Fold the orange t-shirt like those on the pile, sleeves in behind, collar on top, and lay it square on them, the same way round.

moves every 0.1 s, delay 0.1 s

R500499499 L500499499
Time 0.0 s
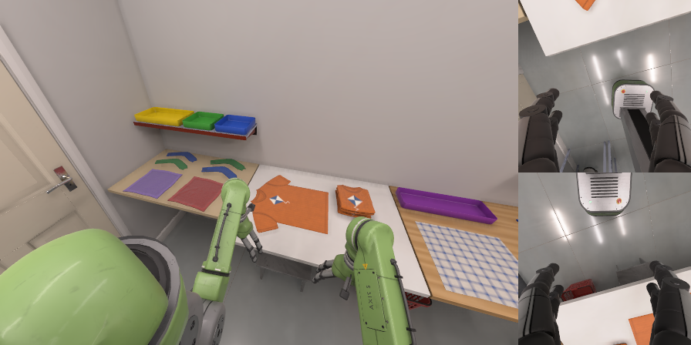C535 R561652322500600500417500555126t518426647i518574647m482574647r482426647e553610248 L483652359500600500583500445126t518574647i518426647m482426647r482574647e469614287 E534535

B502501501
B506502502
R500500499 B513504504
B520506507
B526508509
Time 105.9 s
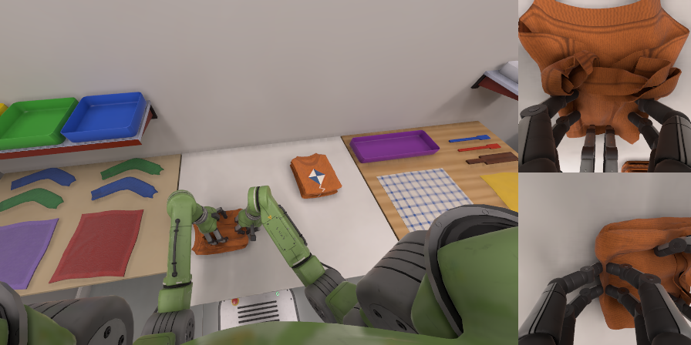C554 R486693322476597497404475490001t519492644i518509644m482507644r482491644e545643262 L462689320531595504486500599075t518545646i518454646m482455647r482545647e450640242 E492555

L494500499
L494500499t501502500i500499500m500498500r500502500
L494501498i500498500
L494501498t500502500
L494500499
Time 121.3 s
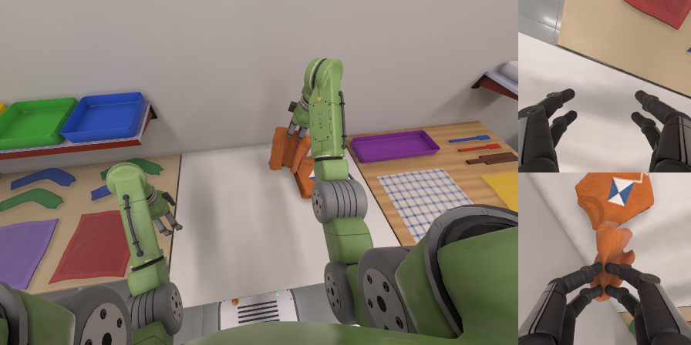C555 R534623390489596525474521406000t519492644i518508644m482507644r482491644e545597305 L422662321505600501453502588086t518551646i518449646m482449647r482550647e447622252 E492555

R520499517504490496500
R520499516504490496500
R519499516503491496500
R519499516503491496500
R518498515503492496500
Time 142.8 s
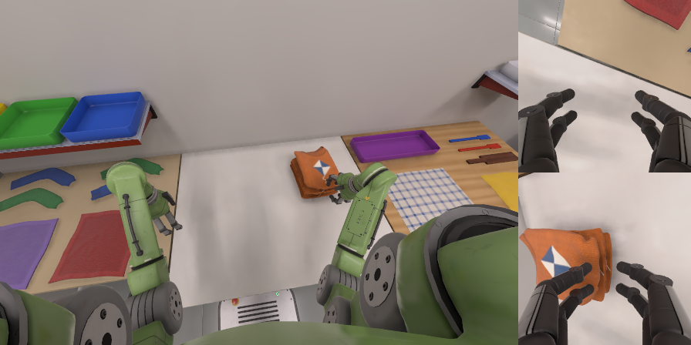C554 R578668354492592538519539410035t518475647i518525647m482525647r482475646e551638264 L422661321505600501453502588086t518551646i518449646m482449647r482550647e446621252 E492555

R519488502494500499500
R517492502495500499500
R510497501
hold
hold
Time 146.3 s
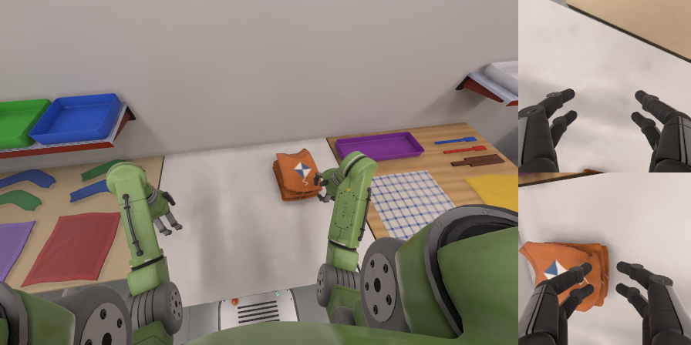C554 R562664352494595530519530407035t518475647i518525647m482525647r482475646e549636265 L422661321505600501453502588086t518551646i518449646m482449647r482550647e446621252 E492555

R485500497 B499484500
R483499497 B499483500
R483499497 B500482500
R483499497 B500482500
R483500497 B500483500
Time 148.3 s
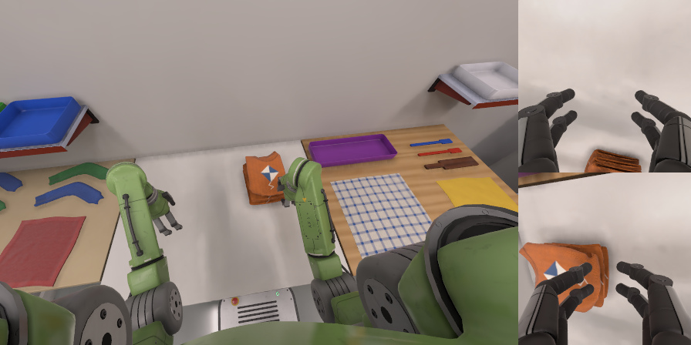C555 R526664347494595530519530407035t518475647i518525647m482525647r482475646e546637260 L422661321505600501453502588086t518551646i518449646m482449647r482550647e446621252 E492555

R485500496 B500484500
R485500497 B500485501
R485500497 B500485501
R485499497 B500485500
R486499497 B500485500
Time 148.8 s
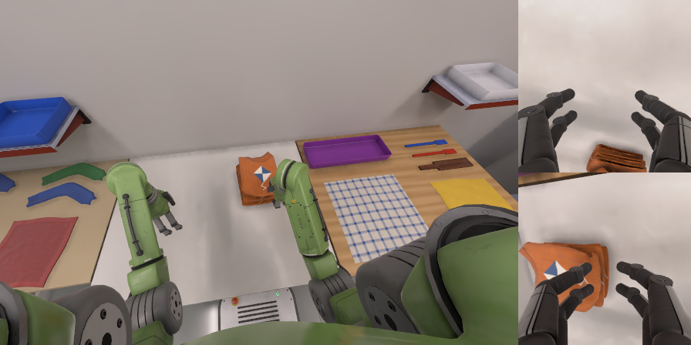C554 R518664346494595530519530407035t518475647i518525647m482525647r482475646e546638262 L422661321505600501453502588086t518551646i518449646m482449647r482550647e446621252 E492555

R487499497 B500486500
R488500497 B500486500
R488500498 B499487500
R488499498 B499488500
R488499498 B500488500
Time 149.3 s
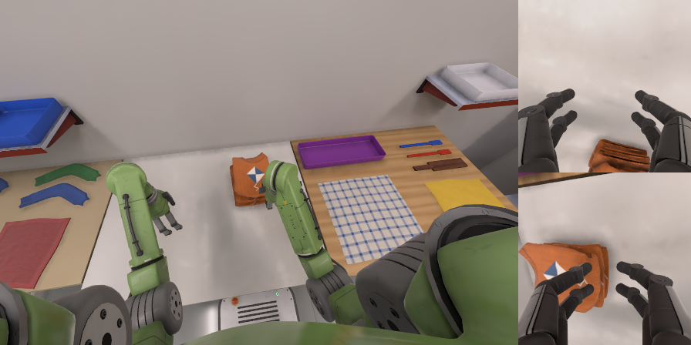C555 R511664345494595530519530407035t518475647i518525647m482525647r482475646e544638263 L422661321505600501453502588086t518551646i518449646m482449647r482550647e446621252 E492555

R488499497 B500489500
R490500498 B500489500
R491500498 B500490500
R492499498 B500490500
R492499498 B500492500
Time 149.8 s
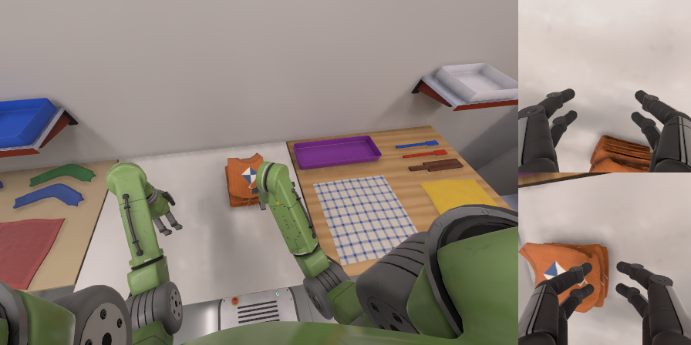C555 R505664344494595530519530407035t518475647i518525647m482525647r482475646e543637265 L422661321505600501453502588086t518551646i518449646m482449647r482550647e446621252 E492555

R492499498 B500492500
R493499498 B500493500
R494499498 B500493500
R495500498 B500494500
R495500499 B500495500
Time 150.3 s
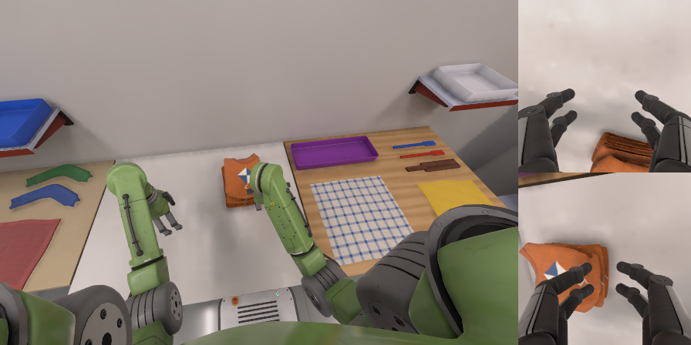C554 R501664343494595530520530407035t518475647i518525647m482525647r482475646e542637266 L422661321505600501453502588086t518551646i518449646m482449647r482550647e446621252 E492555

R496500499 B500496500
R497499498 B500497500
R497499498 B500497500
hold
hold
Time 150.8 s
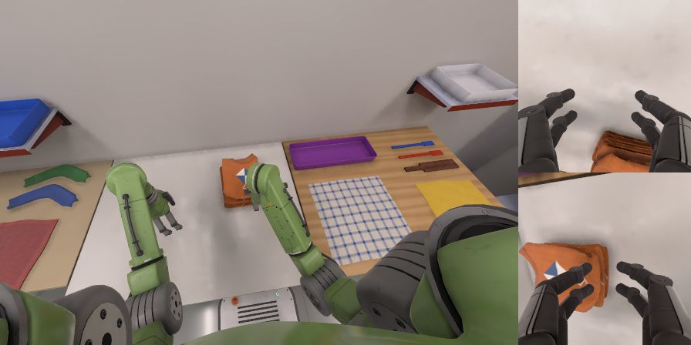C554 R499664343494595530519530407035t518475647i518525647m482525647r482475646e542637267 L422661321505600501453502588086t518551646i518449646m482449647r482550647e447621252 E492555

B499499500
hold
R500499499
hold
hold
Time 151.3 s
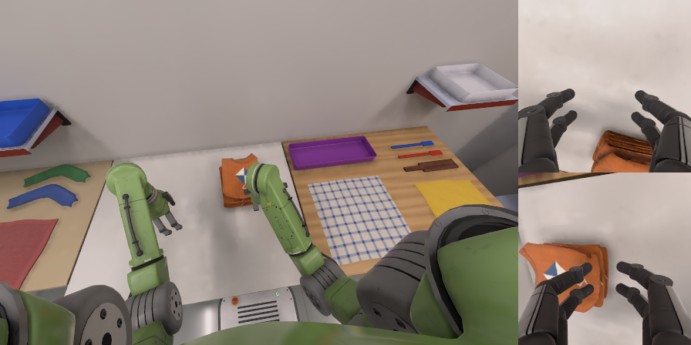C554 R499664343494595530519530407035t518475647i518525647m482525647r482475646e542637267 L422661321505600501453501588086t518551646i518449646m482449647r482550647e447621252 E492555

Rt500502500i500499500m500499500 L501500500t500499500i500502500r500499500
Rt500503499i500497499m500497499r500502500 L506499502501501500500t500494500i500507500m500506500r500494500
R500499500500500501500t500510497i500487496m500487496r500512497 L511498504502503500500t500488500i500513501m500511500r500488500
R501499501499500501500t500502500i500498500m500498500r500501500 L515497505502504500500t500489500i500513501m500512500r500488500e503498498
R501499502499500501500t500507499i500491498m500491498r500509498 L517498507503504500500t500493500i500512500m500512500r500488500e503498498
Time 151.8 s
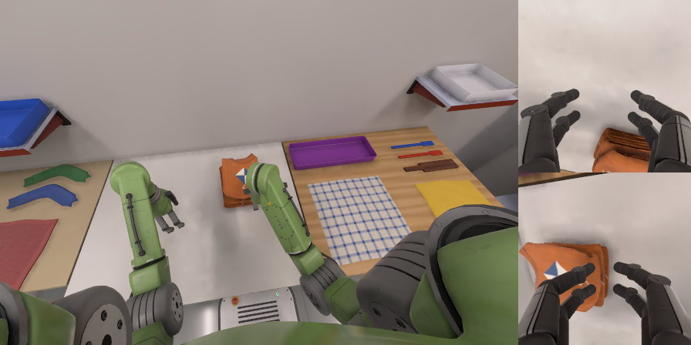C555 R499664343493595529519530407021t518481645i518518645m482518645r482481645e542637267 L425661322505600502455500589069t518543647i518458647m482457647r482542647e447622252 E492555

R500500502499500501500t500496502i500504502m500505502r500496502 L518498508503504500500t500495500i500512500m500512500r500488500e502500498
R500501502499500502500r500497501 L519499509503505500500t500491500i500512500m500512500r500488500e502502500
R500499503t500496501 L521498510504506500500t500488500i500511500m500512500r500488500
R500499503499500502500 L522498510504506500500t500488500i500505500m500505500r500495500
R500499502 L523498511504505500500t500495500i500504500m500505500r500495500
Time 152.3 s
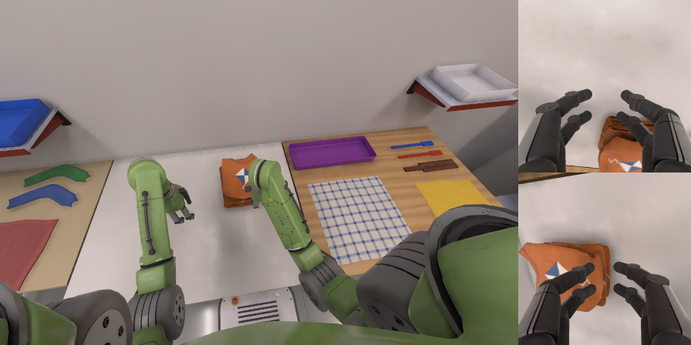C555 R499664345491596528519529406027t518478647i518521647m482522647r482479646e541637268 L435660328505600508463495593038t518529647i518475647m482474647r482525647e448622251 E492555

R500500502499500502500 L524499511504506499500t500495500
R500500503 L525499512505506499500t500495498i500510497m500510497r500490497
R500499503499499502500 L525500512505506500500t500498500i500501500m500501500r500499500
R500499503498499502500 L524500512504507500500
R500499503 L524499512504508499500m500497501
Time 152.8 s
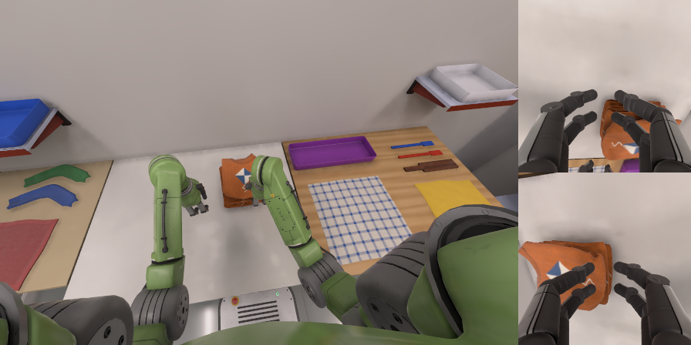C555 R498664347487596525518527406027t518479647i518522647m482522647r482478646e541637270 L447660335506599515474487596025t518522646i518481646m482480646r482519646e449624253 E492555

R500499503499500502500 L524500513504508499500
R500500502499500502500 L523501513504508500500r500501500
R500500502499500502500 L522502512503508500500
R500499502 L522503511503508499500
R500499503499500501500 L520503511503508499500
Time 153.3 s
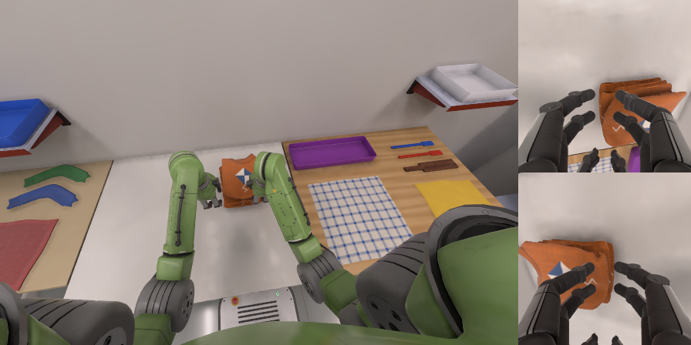C555 R498664349484596523518526405027t518479647i518522647m482522647r482478646e540637272 L459661342509598519488482598028t518522647i518478647m482478647r482522647e451626257 E492555

R499499503499500501500 L519503510503508499500
R499499502499500502500 L517504509503507499500
R500499501 L516504509503506500500
R501499501499500501500 L514503508503505500500
R500500501 L512502506502504500500
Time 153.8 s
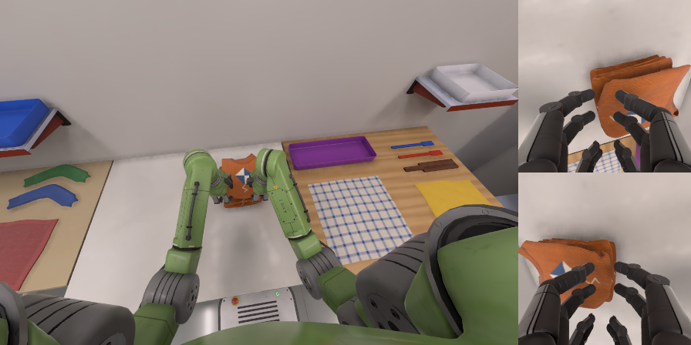C555 R498664350482596521517524405027t518479647i518522647m482522647r482478646e540636274 L469663348512597522500477597028t518522647i518478647m482478647r482522647e452627261 E492555

L507501503501503500500
hold
hold
hold
hold
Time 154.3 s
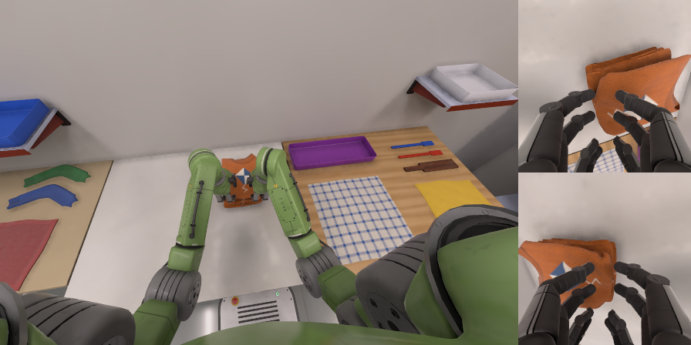C555 R498664350482596521517524404027t518479647i518522647m482522647r482478646e540636275 L471664349513596523504476597028t518522647i518478647m482478647r482522647e453628262 E492555

hold
R501498499
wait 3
R500502499 L501502499
R499505500500499500500 L501504500500501500500
R499507500499498500500 L501506500
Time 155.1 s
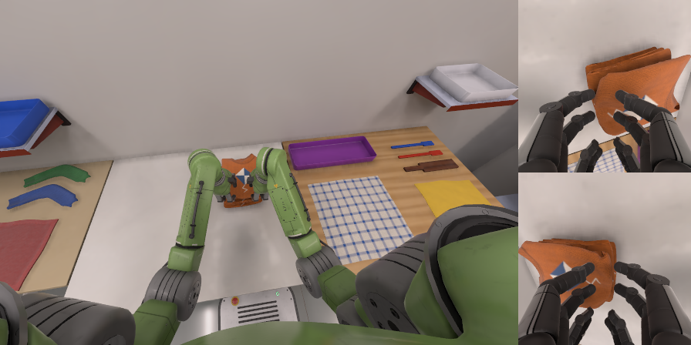C555 R498664350482596521517524404027t518479647i518522647m482522647r482478646e540636274 L471664349513596523504476597028t518522647i518478647m482478647r482522647e453628262 E492555

R499508500499498500500 L501507501499501499500
R499508501499498499500 L501508501499502499500
R498509501499498499500 L501509500499502500500
R498510501499498500500 L501510499499502501500
R498510501499498500500 L501510500499502500500
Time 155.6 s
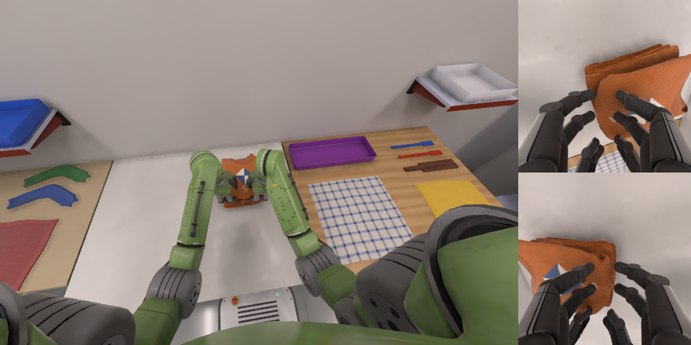C555 R497669351482597518521522405027t518479647i518522647m482522647r482478646e539637275 L472669350514597521506478597028t518522647i518478647m482478647r482522647e453629263 E492555

R499509501499498499500 L501509500499502500500
R499509500499498499500 L501509500499502500500
R498509500500498500500 L501509500
R498508501500498500500 L501508500499501500500
R499507501500498500500 L501507500499501500500
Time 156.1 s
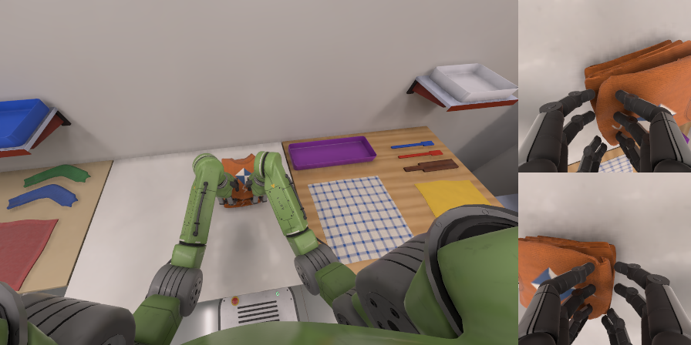C555 R496674352482597516524520405027t518479647i518522647m482522647r482478646e539637276 L472674350515597519510480597028t518522647i518478647m482478647r482522647e453630264 E492555

R500505500499499499500 L501505500
R500503499t500499500 L500504499500501500500
R499501499500499500500
L500502499
R500500500500500500500 Li500499500
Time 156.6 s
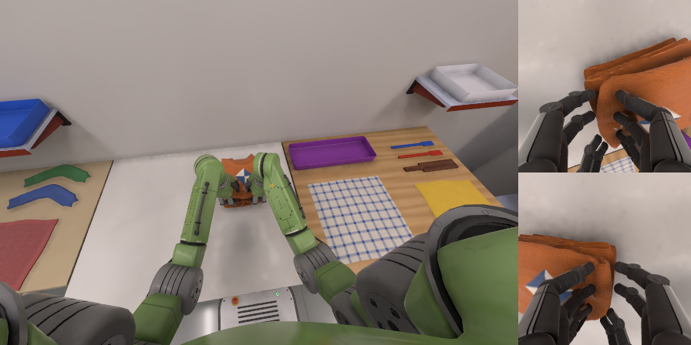C554 R495676353483597515527519406027t518478647i518522647m482522647r482478646e538638277 L472676351515597518511480597027t518522646i518479646m482478647r482522646e453630265 E492555

Rr500500501 Lt500499500
Li500499500
R500500499t500499500
R500501499
Rr500499500
hold
R500501500 Lt500500501i500498501
hold
L501503499
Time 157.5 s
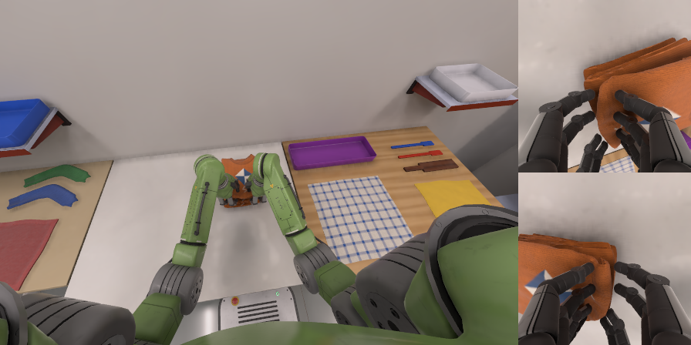C554 R495677353483597515527519406028t518478646i518522647m482522647r482478647e539638277 L472676351515597518511480597028t518522647i518478647m482478647r482522646e453630265 E492555

R500501499t501500500
Rr500500499 L500502498
R500501500 Lt500501500r500501501
R500502500
Li500499500
Rt500499501 L501502499
Rr500500501
Rt499499501
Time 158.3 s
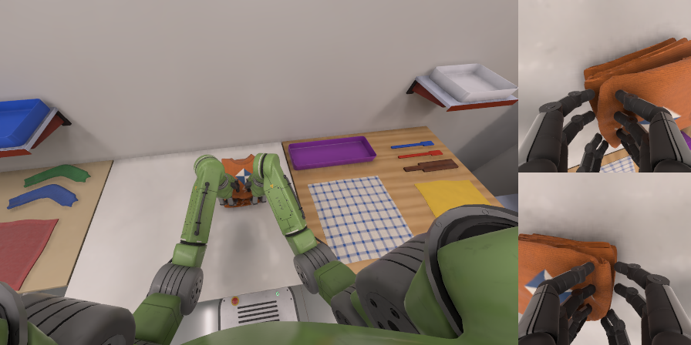C554 R495677353483597515527519406027t519478646i518522647m482522647r482478646e539638277 L472676351515597518511480597029t518522647i518478647m482478647r482523647e453630265 E492555

L500502499r500500499
Lt500500499
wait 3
Li500502499m500503499r500498499
Lt500496499i500508498m500508498r500492498
Lt500492498i500514496m500514496r500487496
Lt500491498i500514496m500513496r500487496
Rt501498500 Li500507498m500507498r500493499
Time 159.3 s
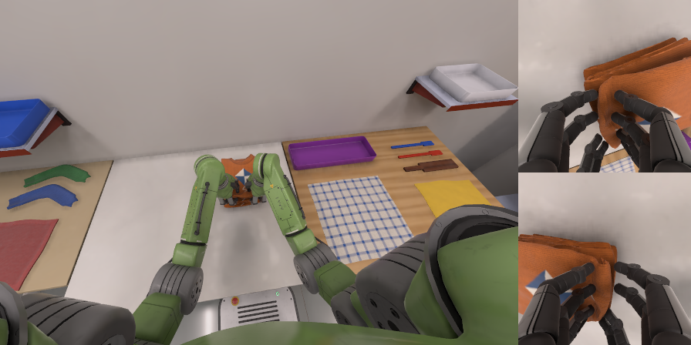C554 R495677353483597515527520406027t518478647i518522647m482522647r482478647e538638277 L472676351515597518511480597019t518520645i518485645m482485645r482516644e453630265 E492555

Lt500497500i500501501m500501501r500499501
Lt500499501i500497502m500498502r500501502
Lt500500501i500496502m500498501r500502501
Lm500498501r500502501
Rt500499501 Li500498501m500498501r500502501
Lt500500501i500498501m500498501r500502501
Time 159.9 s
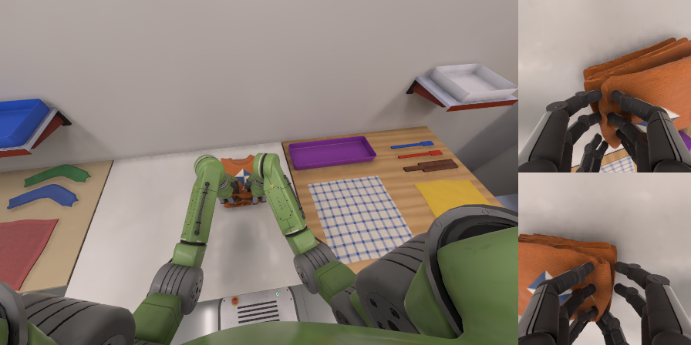C554 R495677353483597515527520406028t519478646i518522647m482522647r482478647e538638277 L472676351515597518511480597012t518516645i518488645m482488645r482512645e453630265 E492555

Lt500501501i500498501m500498501r500502501
Lr500502501
Rr500499500
R500503499
hold
Lm500499500
Li500499500r500502500
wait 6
Rt500498501
hold
Rr500501500
hold
hold
hold
Rt499499501
hold
hold
R500502499r500500501
Rt501502500i500496499m500496499r500503499 Li500499501r500501501
Rt501508497i500488496m500489496r500511496 Lt500502501i500497501m500497501r500503501
Rt501513495i500482493m500482493r500518493 Lt500504501i500496501m500495501r500504501
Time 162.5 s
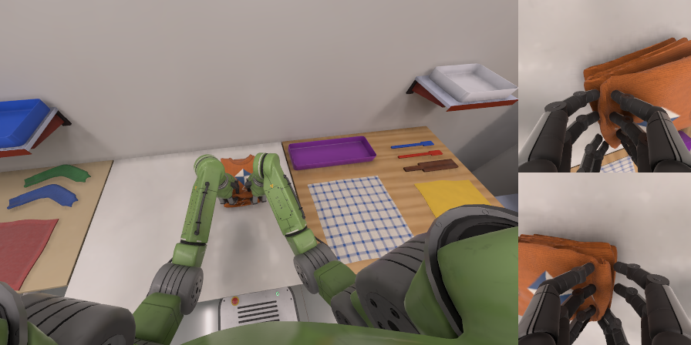C554 R495677353483597516527520406025t518479647i518520646m482520646r482479646e538638277 L472676351515597518511480597015t518516646i518485646m482486646r482515646e453630265 E492555

R500502498i500486495m500486495r500515495 Li500495501r500504501
Rt500506499i500495499m500495499r500506499 Lt500504501i500495500m500497500r500504500
R500501498t500501501i500501502m500500502r500500501 Lt500504501i500495500
Rt500500501i500503502m500502502r500499501 Lt500505501i500495500r500503500
R500502499i500503502m500502502r500498502 Li500496501
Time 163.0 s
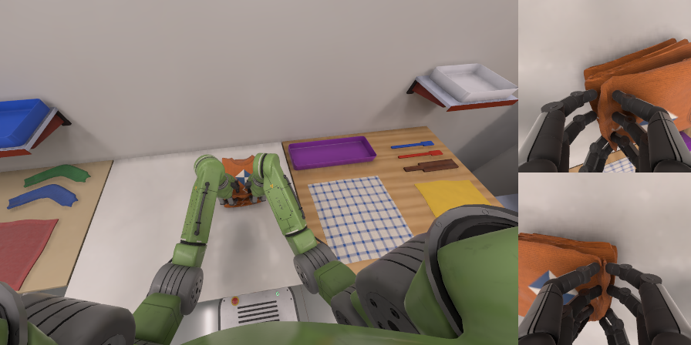C554 R495677353483597515527519406006t519487645i518509643m482510644r482490643e538638277 L472676351515597518511480597021t518518646i518481646m482481647r482520646e453630265 E492555

Rt500500501i500503502m500502501r500497502 L501503499r500501500
Rt500499501m500503501 Lt500504501
R500502499i500502501r500498501 Lr500499500
Rr500498501 Lt501503502
R500502499r500498501 Lt500501500i500499500m500502499
Rt500498501i500503501m500502501r500497501 Lt500491497i500513496m500515495r500487496
Rt500497501i500505501m500504501r500495501 Lt500482493i500526489m500527488r500474489
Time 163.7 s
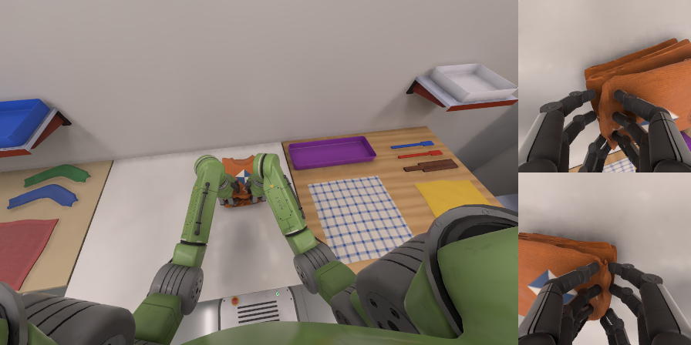C554 R495677353483597515527519406011t519486645i518512646m482514645r482487645e538638277 L472677351515597518511480597025t519520646i518480646m482481647r482520646e453630265 E492555

Rt500496501m500504501 Lt500479491i500530485m500529485r500471485
R500502499i500505500r500495501 L500501499t500487495i500517492m500518491r500482491
Rt499495502i500502500 L500501499t500494499i500508498m500512496r500488496
Rt499495502r500496501 Lt500497500i500503500m500507498r500493498
Rt499494502 L500502500t500499501i500501501m500504500r500495500
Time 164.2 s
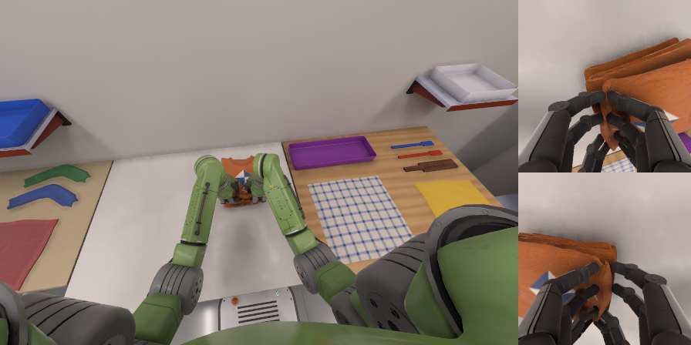C554 R495677353483597515527520406017t519485645i518518646m482518647r482483646e538638277 L472677351515597518511480597000t518510643i518494642m482493643r482510643e453630265 E492555

Rt500494502r500497501 Lt500500501i500499502m500502500r500497500
Lt500501501i500497502m500501500r500499500
R499503500t500500501i500496499m500495499r500503500 Lt500502501m500501500
Rt500509497i500485494m500484493r500515494 Lt500504502i500496502m500497501r500502501
Rt500516493i500474488m500474487r500525488 Lt500506502i500494502m500494502r500505502
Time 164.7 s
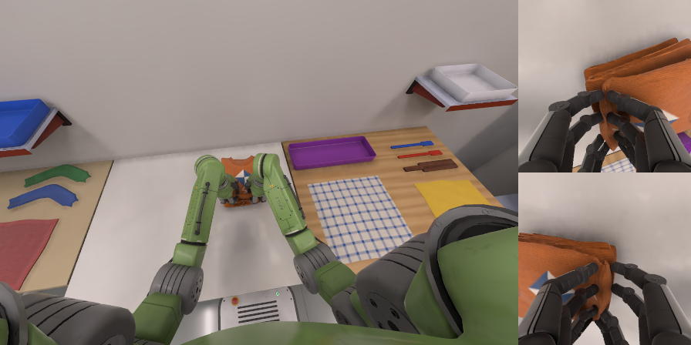C554 R495677353483597516527520406015t518485645i518516646m482515646r482484646e538638277 L472677352515597518511480597003t518510644i518491644m482491645r482510645e453630265 E492555

R500502499t500516493i500477489m500478489r500523489 Li500493502m500493502r500506502
R500502499t500510497i500485494m500486494r500515494 Lt500504503i500495502m500497501r500502501
Rt500510496i500486493m500485493r500516493 Lt500504503i500495502r500501501
R500502499t500512495i500483492m500483492r500518492 Lt500503502i500498501m500501500
Rt500513494i500482491m500481491r500520491 Lt500494497i500512495m500515494r500486494
R500503499i500481490m500480490r500521490 L501502499t500485493i500524489m500526488r500475488
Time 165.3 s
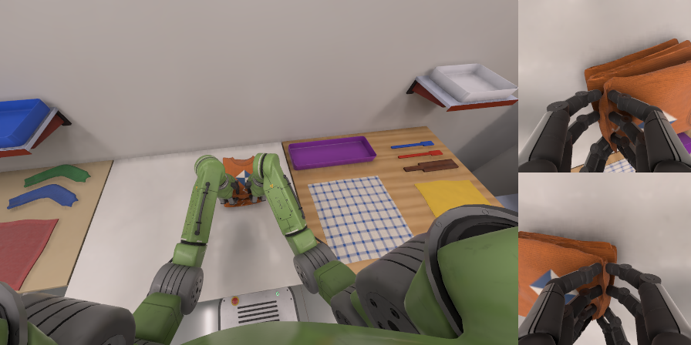C554 R495677353483597515527519406002t518490644i518508643m482508643r482491644e538638277 L472677351515597518511480597008t518512646i518488646m482486647r482514647e453630265 E492555

Rt500515494i500479490m500478489r500522489 Lt500484492i500525487m500525486r500475486
Rt500515493i500478489m500477488r500523488 Lt500488495i500518491m500520490r500479490
R500503498t500516492i500476487m500476487r500525487 Lt500489495i500516492m500517491r500482491
Rt500517491i500475486m500474485r500526485 L500502499t500483491i500525486m500526485r500473485
Rt500518490i500474485r500527484 Lt500480490i500528483m500529482r500470482
R500503498t500519490i500473484m500472484r500528484 Lt500478488i500531480m500532479r500467479
Rt500520490i500472484m500471483r500529483 L501503499t500478487i500531479
Rt500521489i500471483m500470482r500530482 Lt500478487m500533479r500466478
Rt500521488i500470481m500469480r500532480 L500502498
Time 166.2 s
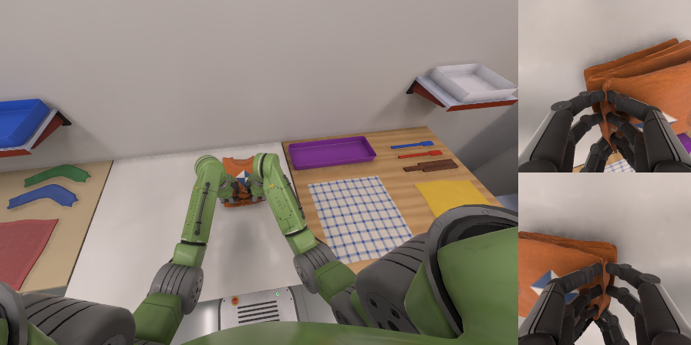C554 R495677353483597516527520406001t518491644i518508644m482508644r482491644e538638277 L472677351515597518511480597000t518508644i518493644m482492644r482509645e453630265 E492555

R500504499t500522487i500469480r500533479
hold
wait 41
R500499499 L500498499499499500500
R500494499499501501500 L500493499499498499500
R500490500 L500489500500498499500
